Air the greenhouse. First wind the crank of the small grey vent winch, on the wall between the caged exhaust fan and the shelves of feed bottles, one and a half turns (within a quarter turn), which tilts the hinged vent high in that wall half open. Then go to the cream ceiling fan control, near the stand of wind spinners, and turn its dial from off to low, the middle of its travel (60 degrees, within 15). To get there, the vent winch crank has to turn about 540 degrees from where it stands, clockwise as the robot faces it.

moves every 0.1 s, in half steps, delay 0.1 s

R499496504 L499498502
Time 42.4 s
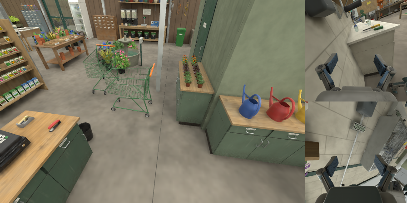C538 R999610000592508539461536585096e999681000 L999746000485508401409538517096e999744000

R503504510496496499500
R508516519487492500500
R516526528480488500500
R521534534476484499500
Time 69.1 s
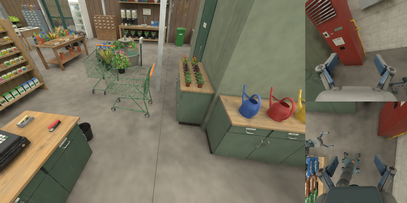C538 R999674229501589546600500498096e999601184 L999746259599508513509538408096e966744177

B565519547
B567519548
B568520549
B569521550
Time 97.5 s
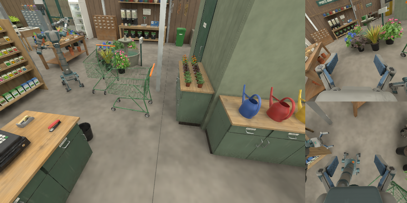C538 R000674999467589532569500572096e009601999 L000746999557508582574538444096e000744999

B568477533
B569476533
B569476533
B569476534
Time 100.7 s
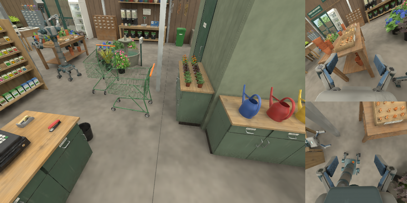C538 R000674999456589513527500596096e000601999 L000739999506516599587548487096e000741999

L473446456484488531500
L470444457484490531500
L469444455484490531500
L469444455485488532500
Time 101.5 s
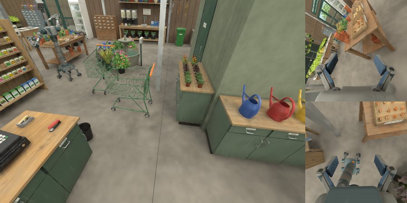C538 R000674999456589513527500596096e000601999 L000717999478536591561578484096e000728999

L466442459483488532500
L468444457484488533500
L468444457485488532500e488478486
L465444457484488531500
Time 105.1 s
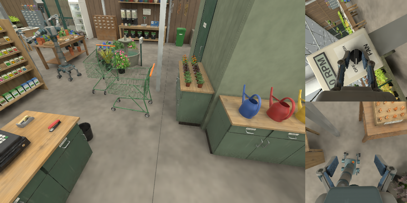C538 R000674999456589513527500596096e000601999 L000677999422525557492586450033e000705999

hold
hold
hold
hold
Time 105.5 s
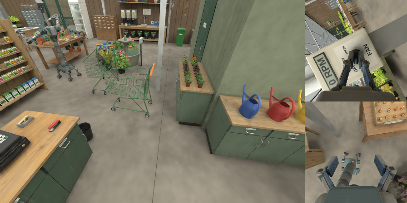C538 R000674999456589513527500596096e000601999 L000677999422525557492586450011e000705999

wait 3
L503494500
hold
hold
L503494500488500503500
L504492501474500505500
L503492502467500507500
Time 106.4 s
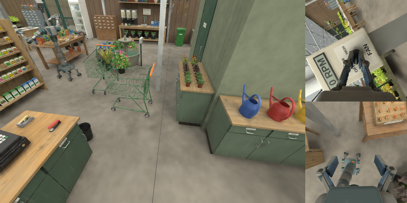C538 R000674999456589513527500596096e000601999 L000677999422527556492584447012e000704999

L503492502467500507500
L503492502467500507500
L503492502465500509500
L503492502465502509500
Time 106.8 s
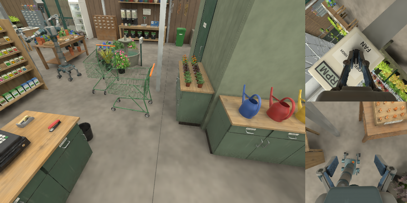C538 R000674999456589513527500596096e000601999 L000677999420537547489568427012e000698999

L505492504465502509500
L504492505467502507500
L504492505467502507500
L504492505465502509500
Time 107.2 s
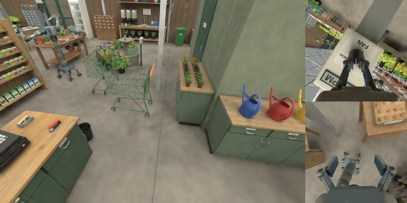C538 R000674999456589513527500596096e000601999 L000677999418546534486542411012e000693999

L504492505465502509500
L504492505467502507500
L505492506467502507500
L504492508468502508500
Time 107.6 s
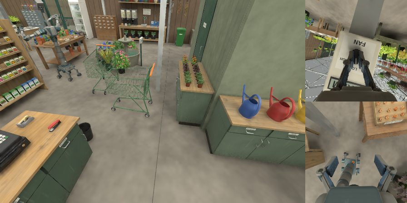C538 R000674999456589513527500596096e000601999 L000677999416550522485517403012e000690999

L504492508471502508500
L504492508484502505500
L505492506495502504500
hold
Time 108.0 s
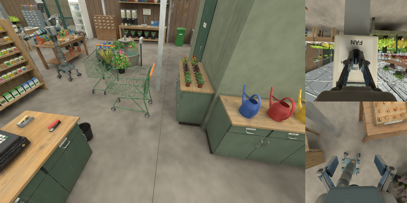C538 R000674999456589513527500596096e000601999 L000677999415551513485499401012e000689999

hold
L505492506502502501525
hold
hold
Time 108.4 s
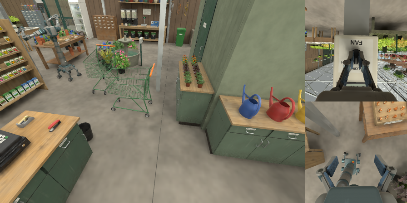C538 R000674999456589513527500596096e000601999 L000676999415550513484499401013e000689999

hold
L502498501500500500521
L514492498
L535480494500500500540
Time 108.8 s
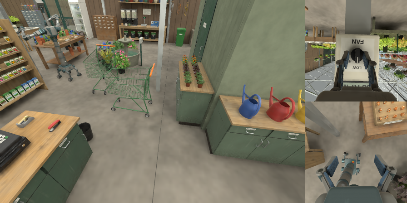C538 R000674999456589513527500596096e000601999 L000676999415550513484499401052e000689999

L557466491499500494537
L577454489497500485500
L587450486496502476500
L587450486495502474500
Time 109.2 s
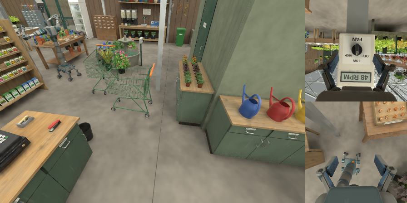C538 R000674999456589513527500596096e000601999 L000668999418556513484499401095e000683999

L576456491494500475500e486456505
L555466495495500481500e490452503
L534478496497500488500e497468498
L517490498
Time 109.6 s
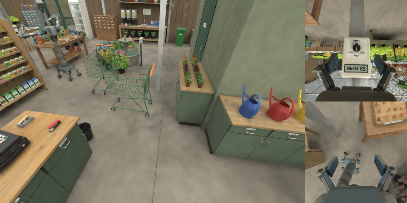C538 R000674999456589513527500596096e000601999 L000661999428568511483499401095e000675999

L507496501500500497500
hold
hold
hold
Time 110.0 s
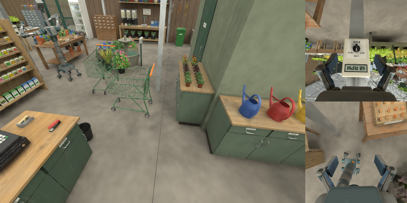C538 R000674999456589513527500596096e000601999 L000660999429570511483499401095e000674999

hold
hold
hold
hold
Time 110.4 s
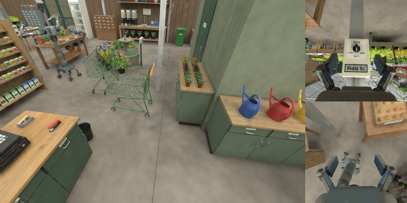C538 R000674999456589513527500596096e000601999 L000660999429570511483499401095e000674999

hold
hold
hold
hold
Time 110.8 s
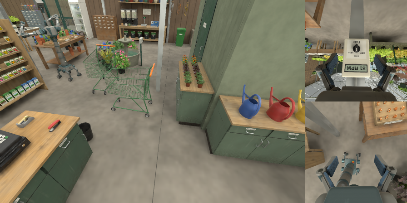C538 R000674999456589513527500596096e000601999 L000660999429570511483499401095e000674999

hold
hold
hold
hold
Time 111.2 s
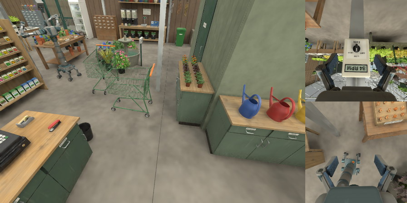C538 R000674999456589513527500596096e000601999 L000660999429570511483499401095e000674999

hold
hold
hold
hold
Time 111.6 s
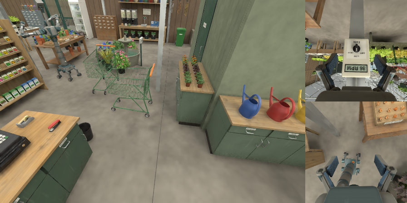C538 R000674999456589513527500596096e000601999 L000660999429570511483499401095e000674999

done
